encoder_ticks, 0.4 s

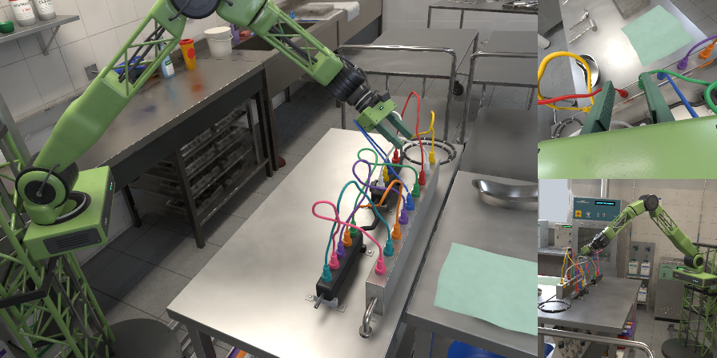R joints 7 46 89 -86 35 -56, 1059 -260 259, 48 -63 -61, -83 -54 -9, 43. Torso joints 773. Base. Camera 512 -1182 829, 14 84 -53, 96 -24 -12
2126,2570,3059,1072,2447,1407,43,773,0,0,2048

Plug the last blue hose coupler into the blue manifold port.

2123,2566,3055,1080,2452,1403,44,775,0,0,2048
